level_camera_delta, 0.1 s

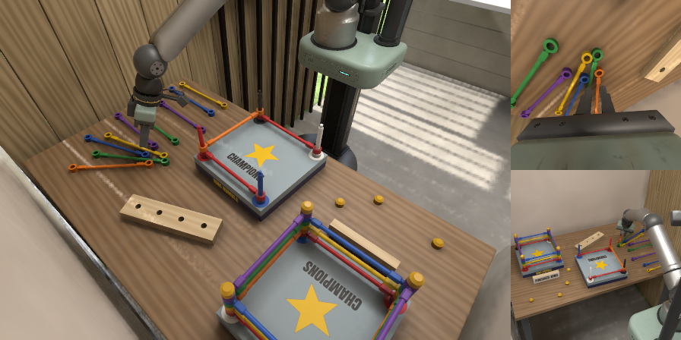R -317 572 630, -30 94 -18, 17 -14 -98, 16. Base. Camera 654, -2 74 67, 100 2 0

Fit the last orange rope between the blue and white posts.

R455515490491512504500 B500500500
